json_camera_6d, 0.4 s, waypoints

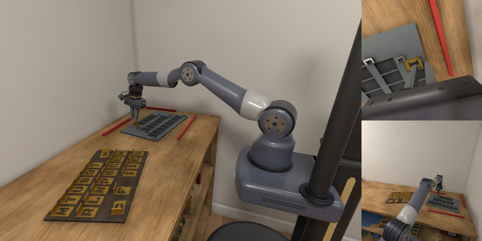R -259 -15 1103, -15 89 44, -88 -32 34, 17. Base. Camera 468, 1 -92 -39
{"arm": {"position": [-0.259, -0.015, 1.103], "rotation": [-0.445, 0.338, -0.829, -0.884, -0.317, 0.345], "gripper": 0.017}, "base": [0.000, 0.000, 0.000]}

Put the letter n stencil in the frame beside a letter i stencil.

{"arm": {"position": [-0.265, 0.021, 0.962], "rotation": [-0.336, 0.365, -0.868, -0.935, -0.237, 0.262], "gripper": 0.017}, "base": [0.000, 0.000, 0.000]}
